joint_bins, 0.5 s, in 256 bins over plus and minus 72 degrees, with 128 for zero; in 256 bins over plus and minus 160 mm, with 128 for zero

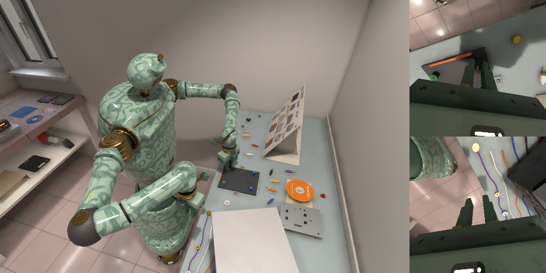R joints 103 73 -89 129 -124 112 -55, 389 -309 134, -1 0 -100, 96 -27 -1, 21. L joints 98 20 -103 101 111 -91 79, 456 47 26, 0 0 -100, 50 86 0, 14. Torso joints 267. Base. Camera 613 -709 857, -27 73 -63, 95 30 -5

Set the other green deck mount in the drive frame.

128 128 128 128 128 128 128 50 128 127 127 127 128 128 128 68 128 128 128 128
